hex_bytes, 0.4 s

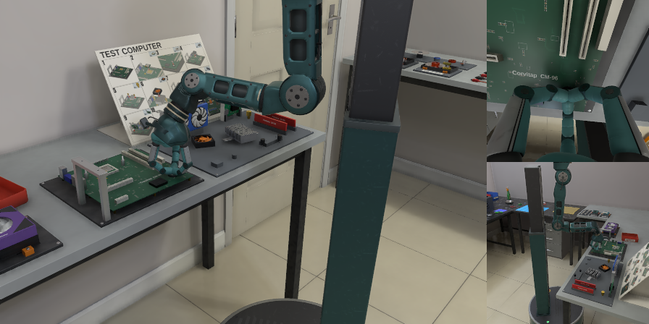R -170 562 1099, 0 100 0, 90 0 44, 0, tips 0 -7 136, 6 4 136, -6 3 136. Base. Camera 579, 1 43 90, 100 -2 0

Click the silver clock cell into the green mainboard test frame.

7FF801858800800800FFF8007FA80C800800800800800800800800800
